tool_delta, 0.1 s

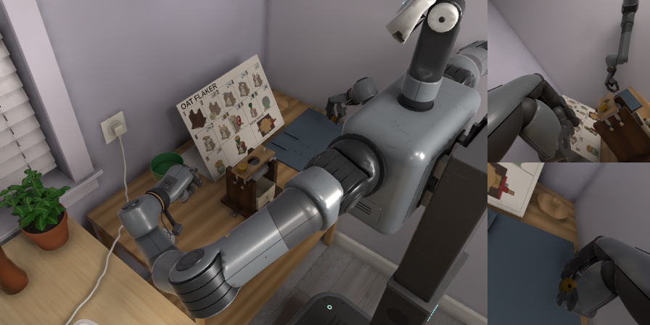R 352 1028 1310, -1 100 0, -46 -1 89, 18, tips 17 30 123, 25 64 124, 6 65 124, -13 41 57. L -127 845 791, 33 74 58, -36 67 -65, 0, tips 23 -44 80, 24 -48 124, 6 -44 75, -13 -40 67. Base. Camera 1090, 0 69 72, 100 0 0

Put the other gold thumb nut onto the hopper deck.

R539529488501499492485t501516495i499491497m500491496r500500500 L499500500t500499500i500501500m500501500r500501499 B500500500
